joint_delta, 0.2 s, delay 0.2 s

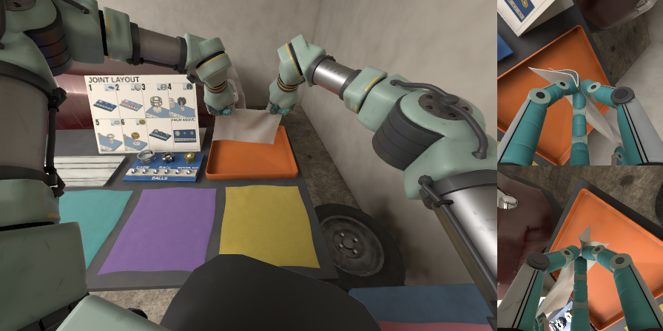R joints 103 -8 -91 45 -123 77 15, 720 118 196, 58 21 -79, -74 -27 -62, 4, tips 0 -10 147, 8 6 147, -9 6 148. L joints -49 146 45 94 -115 68 60, 654 300 195, 58 21 -79, 74 27 62, 4, tips 0 10 147, 8 -6 147, -8 -6 148. Torso joints 240. Base. Head 18 42. Camera 106 28 483, 70 23 -67, 31 -95 0

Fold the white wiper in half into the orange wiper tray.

R489506499517480471528496t500503498i499498499m501498499 L480500493504456477545496t500496498i499502499m501502499 B500500500
